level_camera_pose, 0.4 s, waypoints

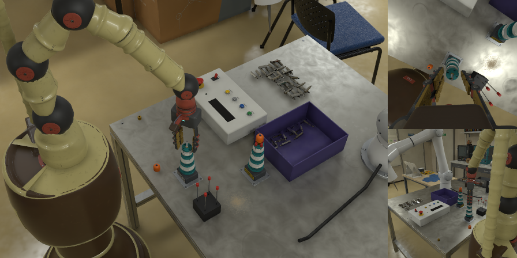R -33 1309 1101, 0 100 0, 90 0 -44, 48. Base. Camera 1498, 0 74 67, 100 1 0
R492827525500600500590500456048 B500500500

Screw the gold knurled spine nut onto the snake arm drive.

R491814526500600500586500450048
